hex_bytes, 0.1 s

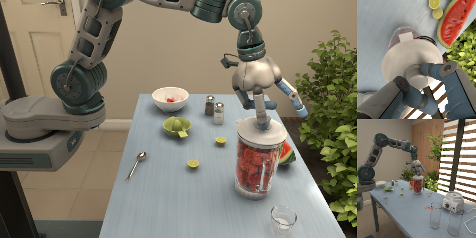R 208 373 645, 27 96 -4, 95 -27 -17, 46, tips 0 28 121, 25 0 161, 0 93 158, -24 0 161. Camera 610, 0 51 86, 100 0 0

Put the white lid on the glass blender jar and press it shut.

800800800800800800B64800800800800800800800800800800800800
